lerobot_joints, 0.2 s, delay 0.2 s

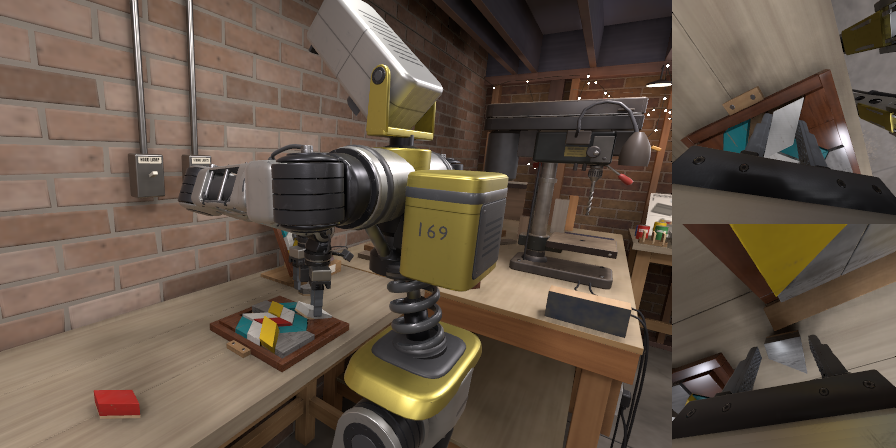R joints 87 43 -113 96 -96 65 61, 445 -214 34, 0 -1 -100, -12 -99 1, 67. L joints 85 -3 -112 101 -99 70 -22, 287 -78 47, 0 0 -100, -79 62 0, 34. Torso joints 474. Base. Camera -254 552 439, 60 -77 -20, -78 -62 4
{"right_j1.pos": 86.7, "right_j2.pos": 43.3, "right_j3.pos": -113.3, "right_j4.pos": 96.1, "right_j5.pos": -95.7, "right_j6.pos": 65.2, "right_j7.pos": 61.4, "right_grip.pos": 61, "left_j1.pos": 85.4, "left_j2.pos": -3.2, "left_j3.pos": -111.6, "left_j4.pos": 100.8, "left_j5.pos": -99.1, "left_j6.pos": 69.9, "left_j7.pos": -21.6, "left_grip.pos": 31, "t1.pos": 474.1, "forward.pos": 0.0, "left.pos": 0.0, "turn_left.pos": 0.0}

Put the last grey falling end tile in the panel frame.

{"right_j1.pos": 86.4, "right_j2.pos": 43.4, "right_j3.pos": -113.1, "right_j4.pos": 95.7, "right_j5.pos": -95.3, "right_j6.pos": 64.9, "right_j7.pos": 60.8, "right_grip.pos": 41, "left_j1.pos": 84.5, "left_j2.pos": -3.4, "left_j3.pos": -112.5, "left_j4.pos": 100.2, "left_j5.pos": -99.5, "left_j6.pos": 69.5, "left_j7.pos": -21.9, "left_grip.pos": 44, "t1.pos": 473.6, "forward.pos": -0.1, "left.pos": 0.0, "turn_left.pos": 0.0}
